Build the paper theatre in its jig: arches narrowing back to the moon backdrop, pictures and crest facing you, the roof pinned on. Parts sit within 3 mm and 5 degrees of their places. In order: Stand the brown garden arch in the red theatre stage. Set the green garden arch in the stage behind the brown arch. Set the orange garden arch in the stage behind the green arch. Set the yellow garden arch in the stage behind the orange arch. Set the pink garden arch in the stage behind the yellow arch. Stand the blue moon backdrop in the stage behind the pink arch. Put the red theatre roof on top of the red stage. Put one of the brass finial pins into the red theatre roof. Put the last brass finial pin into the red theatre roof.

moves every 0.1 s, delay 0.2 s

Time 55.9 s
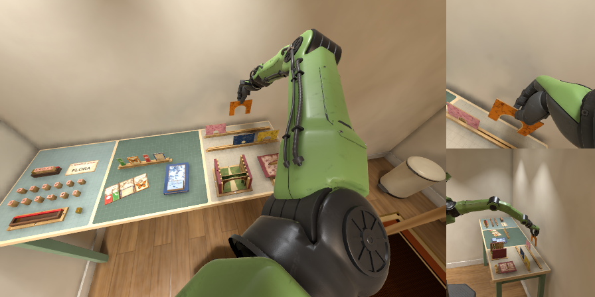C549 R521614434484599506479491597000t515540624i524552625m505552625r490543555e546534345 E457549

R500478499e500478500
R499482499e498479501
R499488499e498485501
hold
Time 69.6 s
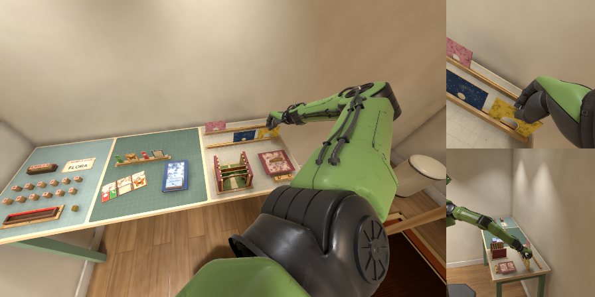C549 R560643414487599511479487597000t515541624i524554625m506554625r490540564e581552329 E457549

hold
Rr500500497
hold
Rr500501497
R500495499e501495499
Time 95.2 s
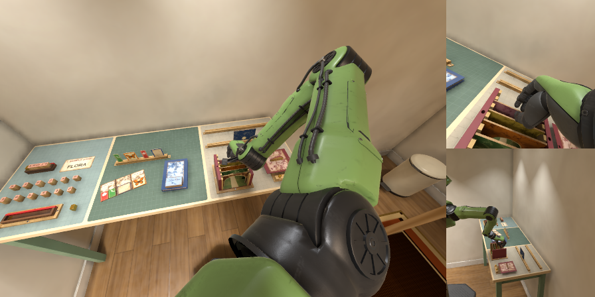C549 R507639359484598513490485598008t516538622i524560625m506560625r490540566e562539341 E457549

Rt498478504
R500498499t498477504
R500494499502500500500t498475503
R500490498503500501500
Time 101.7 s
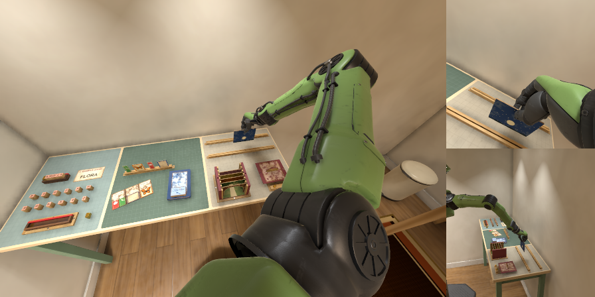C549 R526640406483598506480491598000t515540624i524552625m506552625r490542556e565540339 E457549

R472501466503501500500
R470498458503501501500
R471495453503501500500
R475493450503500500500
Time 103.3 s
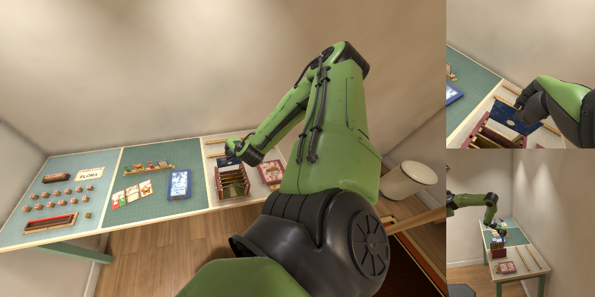C549 R505638361488598515480483597000t515540624i524552625m506552625r490542556e560537341 E457549

hold
hold
R499502501500500499500
R500504501499500499500
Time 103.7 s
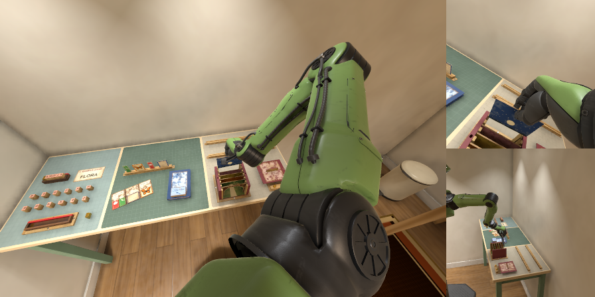C549 R505638361488598515480483597000t515540624i524552625m506552625r490542556e561538341 E457549

R500505502
R499505502498500500500
R499504501
R498502500
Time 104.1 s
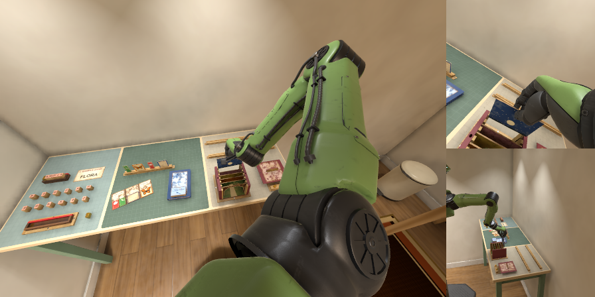C549 R505639362489598514480484597000t515540624i524552625m506552625r490542556e558537342 E457549

R498501500
R498501500499500500500
R500503501497500502500
R502504503496500503500
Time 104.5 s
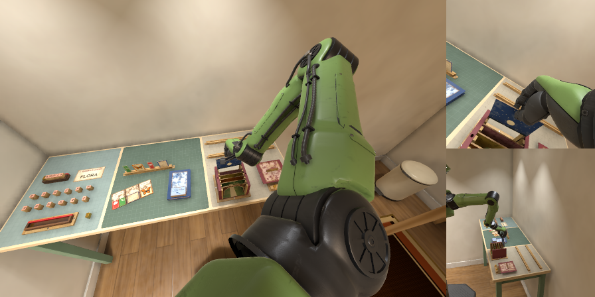C549 R505640362489599512480486597000t515540624i524552625m506552625r490542556e555536343 E457549

R504505504496501503500
R504505503497501503500
R502503502498500502500
hold
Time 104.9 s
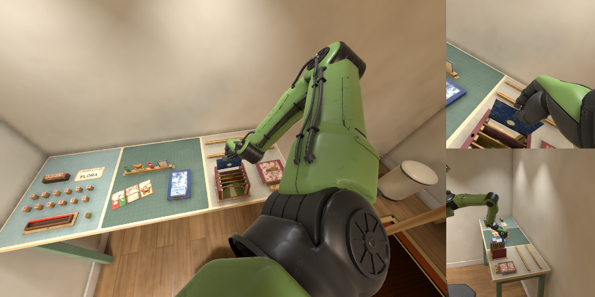C549 R505642363485599507481490598000t515540624i524552625m506552625r490542556e559538342 E457549

hold
hold
R500504499e498504501
R500512499e498512501
R500521500e495518502
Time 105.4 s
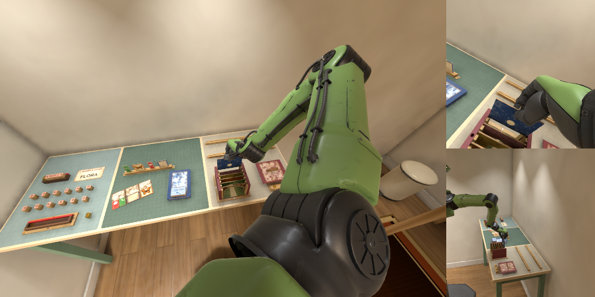C549 R506643363484599506481491598000t515540624i524552625m506552625r490542556e562539341 E457549

R500527500500500500500e491520504
R499529500e489521504
R499526500e494521502
R500524499e498522501
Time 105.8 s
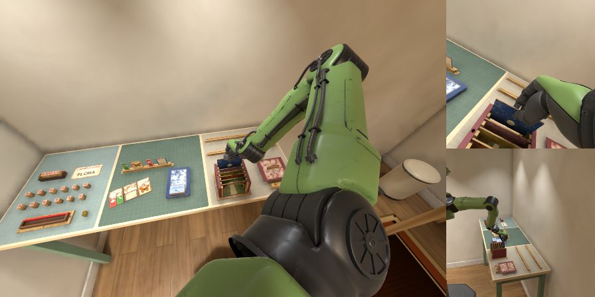C549 R506644363485599505481492598000t515540624i524552625m506552625r490542556e560538342 E457549

R500521499e504523498
R500516499e511523495
hold
hold
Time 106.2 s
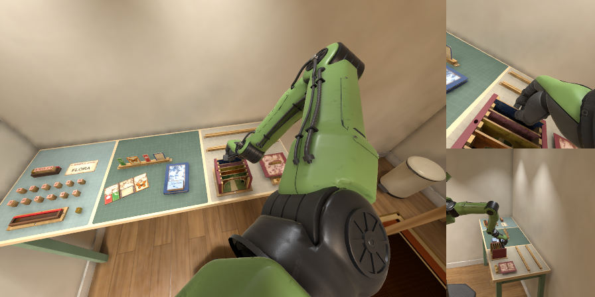C549 R506644363485599505481492598000t515540624i524552625m506552625r490542556e559538342 E457549

hold
hold
hold
Rt501511497i498494498m500494498r500501500
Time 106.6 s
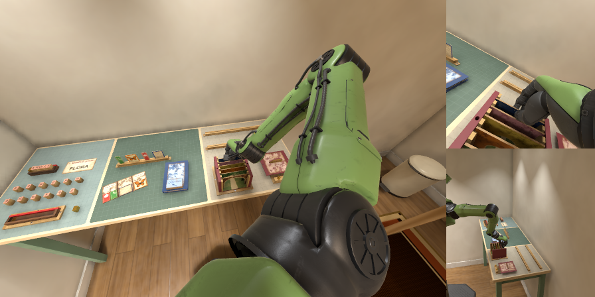C549 R506643363484599506481491598000t515540624i524552625m506552625r490542556e561539341 E457549

Rt500503499i499498499m500498499r500501500
Rt500499500i500501500m500501500r500499500
Rt500498500i500503500m500503500r500499500
R500500500t500497500i500504500m500504500
Rt500495500i500504500m500504500
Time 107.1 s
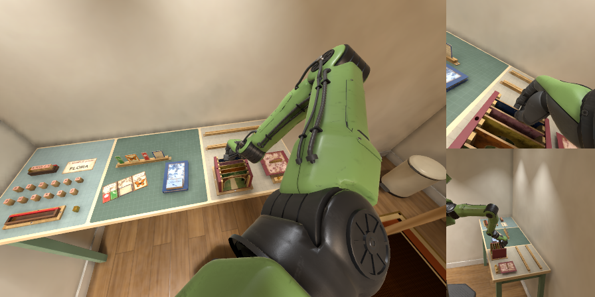C549 R506643363484599506481491598000t515539624i524553625m506553625r490543556e561539341 E457549

hold
Rt500494500
hold
Rt500493501
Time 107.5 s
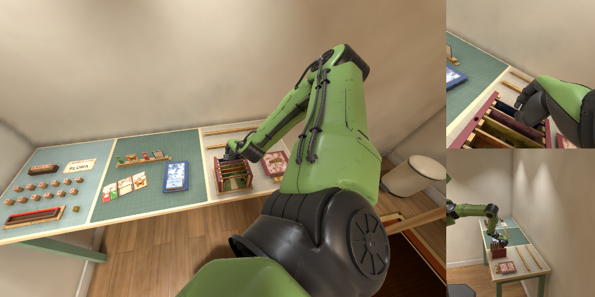C549 R506643363484599506481491598005t515538623i524558625m506558625r490542556e561539341 E457549

hold
R500499499t500492502
Rt500491502
hold
R500500499t499491502
Rt499491502
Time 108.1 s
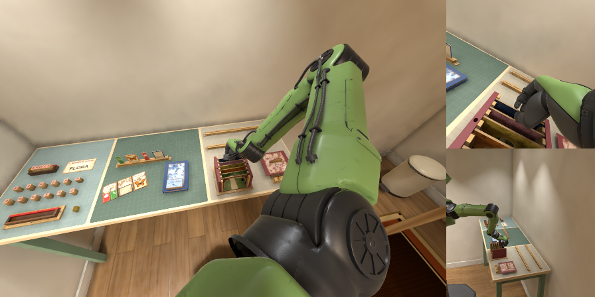C549 R505643363484599506481491598007t515537623i524558625m506558625r490542556e561539341 E457549

Rt499490502
hold
hold
Rt500489503
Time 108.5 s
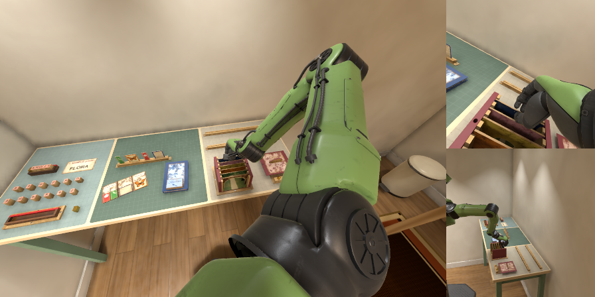C549 R505643364484599506481491598007t515536623i524558625m506558625r490542556e560538342 E457549

R501497498e504499499
R501492498e504494498
R501484498e504486499
R500476498t499492501e505481498
R500471499e509480496
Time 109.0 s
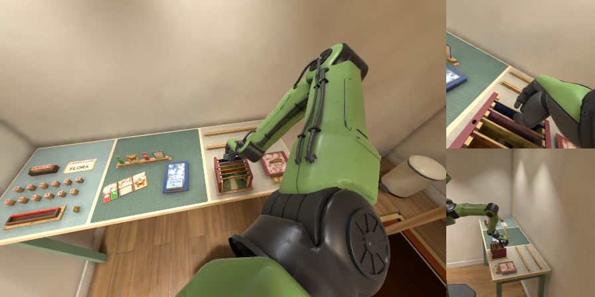C549 R506643363484599505481492598011t515533625i524558625m506558625r490542556e560538341 E457549

R500469500t500505499i500501500m500501500r500499503e511480495
R500474500t500508499i500502500m500502500r500499505e505479498
R500476500r500499507e501478499
R500475501r500499506e501478499
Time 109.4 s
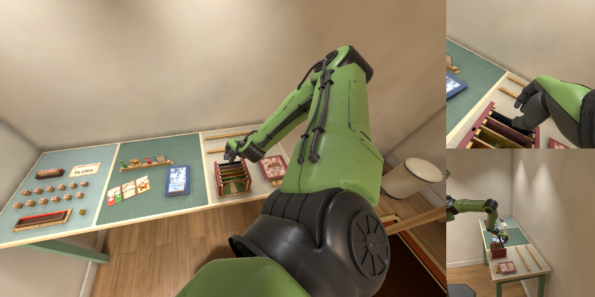C549 R505642363483598507481490598018t514526626i524558625m506558625r490542556e563539340 E457549

R500475500r500499505e502478499
R500476500e500477500
R500476500e500478500
R500475500e501478500
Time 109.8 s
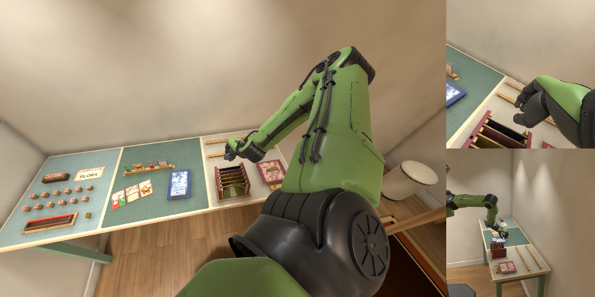C549 R506642363483598507481490598012t515533625i524560625m506560625r490540564e564539340 E457549

R500478500e497477501
R500484500e489476505
R500492500e491486504
hold
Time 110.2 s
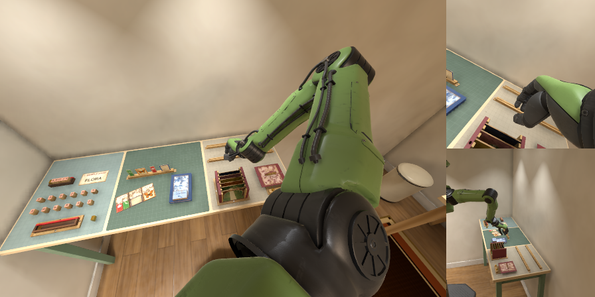C549 R505642363483598507481490598012t515533625i524560625m506560625r490540566e563539340 E457549

hold
hold
hold
R506505505499500500500t500499500i500501500m500501500
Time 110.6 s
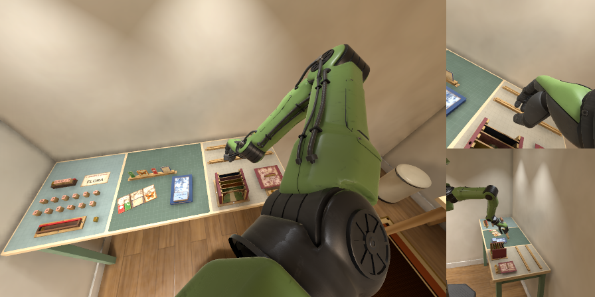C549 R506643363484599506481491598012t515533625i524560625m506560625r490540566e561539341 E457549

R515511511498499500500t500496500i500504500m500504500
R525518517496499501500
R533523520495499502500
R539525522496498502500
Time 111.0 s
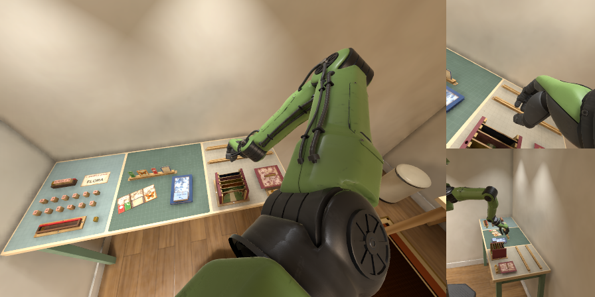C549 R509645366484599504481493598014t515532625i524561625m506561625r490540566e566541339 E457549

R543526521497497503500
R546526516498497504500
R548526511499497505500
R548527506500498505500
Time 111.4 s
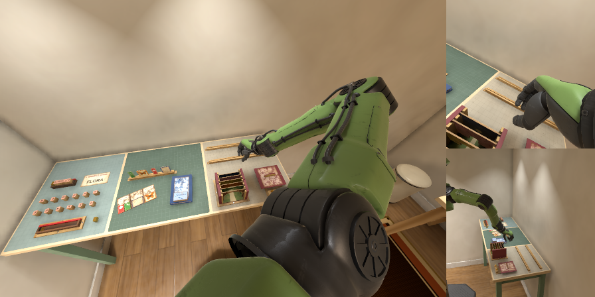C549 R524656374481598497478498597020t515529625i524564625m506564625r490540566e581553330 E457549

R548528501501498505500
R546530496502499504500
R543531491503500503500
R537531488504502503500
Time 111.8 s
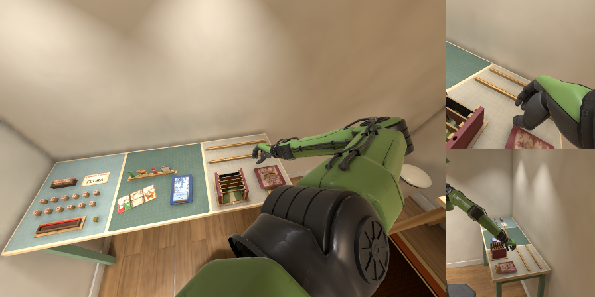C549 R544667378474596496474497597020t515529625i524564625m506564625r490540566e592568316 E457549

R529528488503503502500
R519522490502503501500
R511515492501502500500
R506509496501502500500
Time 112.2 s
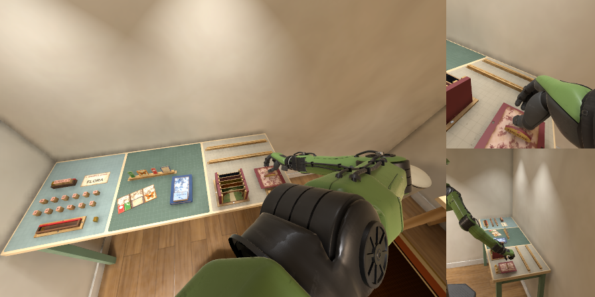C549 R560680373469595501476492597020t515529625i524564625m506564625r490540566e595584303 E457549

R503504498
hold
R500500499
hold
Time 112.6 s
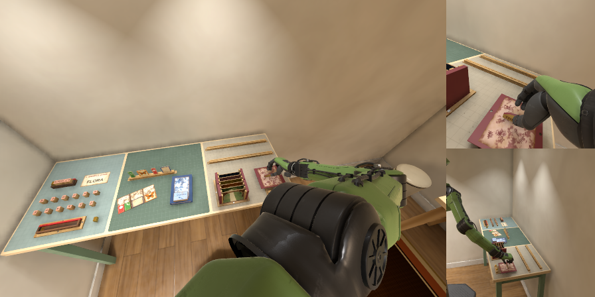C549 R564685371469595503479490597020t515529625i524564625m506564625r490540566e595589299 E457549

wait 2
R500505500502501498500
R500510499503501496500t501503500
R499510499503501496500t500502500i500498500m500498500
R499507499502501497500
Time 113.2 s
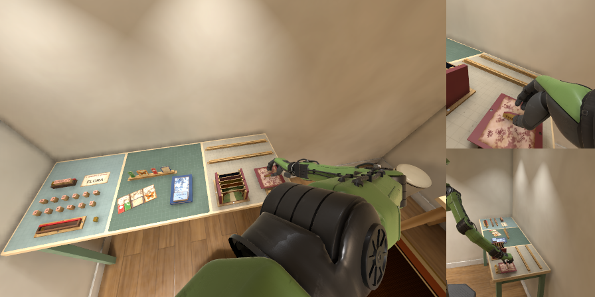C549 R564686371470595504479490597020t515529625i524564625m506564625r490540566e594590298 E457549

R499503500501500498500
R499501499
hold
Rt500505500i500496500m500496500
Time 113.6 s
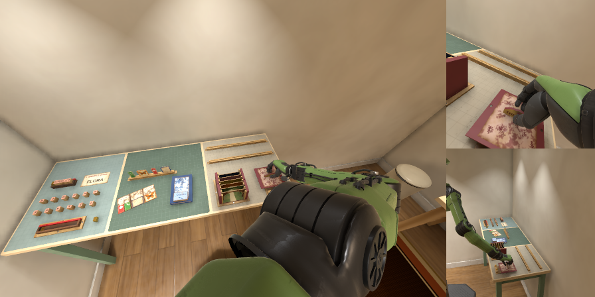C549 R564689371475597507479488597016t515531625i524562625m506562625r490540566e593593296 E457549

R500500500t500506500m500495500
Rt500506500i499495500m500495500
Rt500506500i499495500m500495500
Rt500506500i500495500m500495500
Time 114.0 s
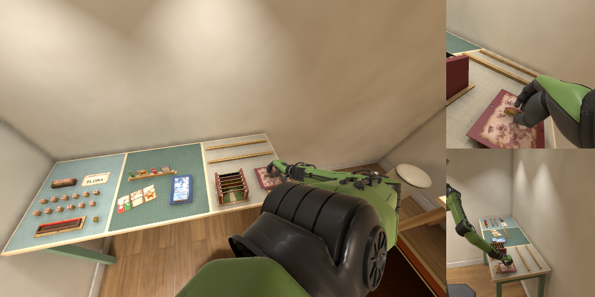C549 R564689371475597507479488597010t515534625i524559625m506559625r490540566e593593296 E457549

Rt500506500i500495500m500495500
Rt501506498i500498499m500498499
Rt501513495i498496498m500496497r500501498
Rt502519492i498493496m499493495r500500497
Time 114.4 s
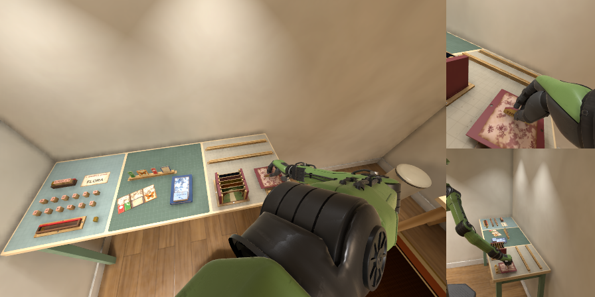C549 R564689371475597507479488597002t515538626i524555626m506555626r490540566e593593296 E457549

Rt502519492i498491496m499491495
Rt502518493r500500497
Rr500500497
hold
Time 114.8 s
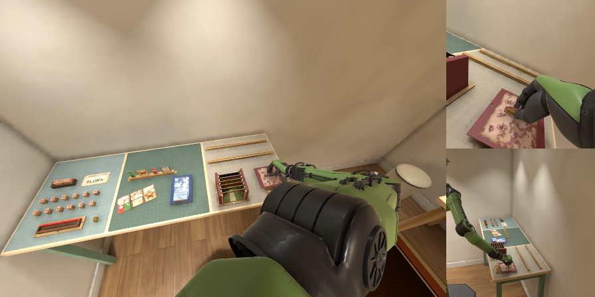C549 R564689371475597507479488597000t515541624i524556625m506555625r490540563e593593296 E457549

Rr500500497
hold
R500499500
R500497500i498491497r500501498
R500495500499499500500
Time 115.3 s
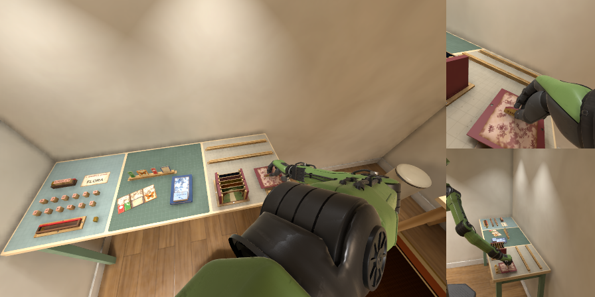C549 R564689371475597507479488597000t515540624i524555625m506555625r490540559e593593296 E457549

R500491500499498500500
R499487502498497500500r500501499
R491484505499497500500
R481481510499498501500
